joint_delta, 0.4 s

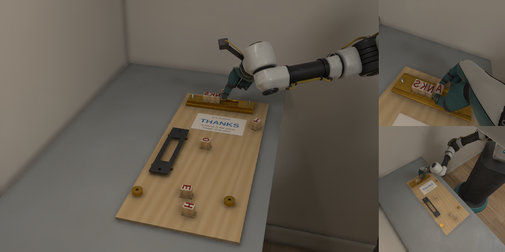R joints -4 50 93 5 -89 133, 366 -633 60, 38 -22 -90, -49 -87 0, 9, tips 15 31 124, 15 65 125, 6 45 63, -10 43 56, -22 42 51. Torso joints 369. Base. Camera 785 439 654, -23 -81 -53, -96 27 1

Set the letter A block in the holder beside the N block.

R515470466471523487491t500512497i502488496m500500499r500499501l500500501 B500500500
